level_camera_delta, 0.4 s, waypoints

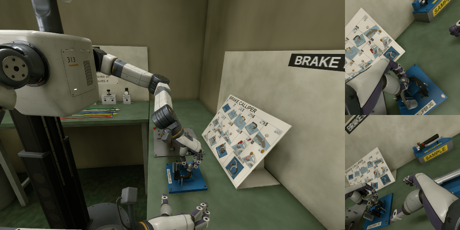R 41 390 308, 25 36 90, 96 0 -27, 96, tips 15 -12 123, 21 106 124, 4 106 125, -13 107 122, -28 104 102. L 78 408 488, 0 100 0, -100 0 6, 12, tips 17 -34 124, 24 -61 125, 6 -61 125, -10 -40 62, -21 -39 56. Base. Camera 474, 1 37 93, 100 -2 0

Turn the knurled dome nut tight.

R500500500i500500500r500500500 L500500502499593501488t498491497i499506498m500506498r500500496l500499497 B500500500
